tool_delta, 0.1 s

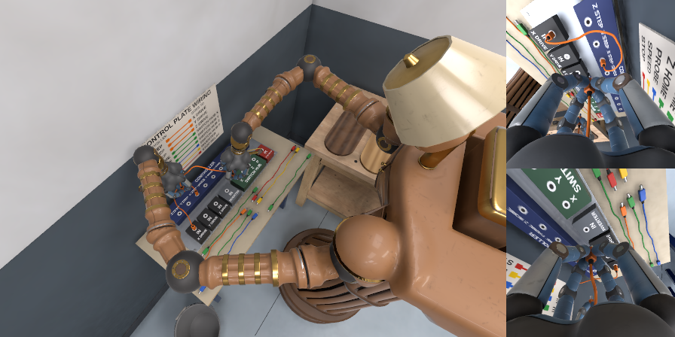R -110 1010 609, -20 98 -8, -40 -16 -90, 9, tips 0 -15 178, 16 0 178, 0 14 178, -13 0 179. L -327 982 527, 18 98 10, -96 15 24, 9, tips 0 13 177, 16 -1 178, 0 -15 177, -13 0 177. Base. Camera 1221, -1 84 54, 100 1 0

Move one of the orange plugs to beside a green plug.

R499496519501499501491t500523485i467500477m500469477r534499475 L501521533497502499491t500472479i458505465m502539469r539498468 B500500500
